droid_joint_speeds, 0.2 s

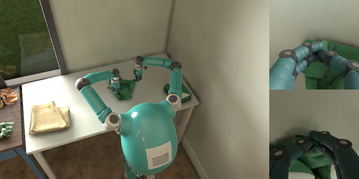R joints 114 61 -78 95 -81 88 52, 537 -149 124, 2 1 -100, -99 -14 -2, 0, tips 0 -8 145, 12 -1 145, -12 4 147. L joints 133 55 -100 107 -71 72 90, 470 78 115, 1 -1 -100, 96 27 1, 0, tips 0 14 143, 12 7 143, -12 4 144. Torso joints 400. Base. Camera -726 443 1608, 59 -27 -76, -37 -93 4

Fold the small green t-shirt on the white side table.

[0.15, 0.13, -0.01, 0.12, 0.07, -0.07, 0.10, 1.00, 0.000, 0.000, 0.000, 0.000, 0.000, 0.000, 0.000, 0.000, 0.000, 0.09, 0.18, 0.04, 0.07, -0.04, 0.04, -0.16, 1.00, 0.000, 0.000, 0.000, 0.000, 0.000, 0.000, 0.000, 0.000, 0.000, -0.009, 0.000, 0.000, 0.00]
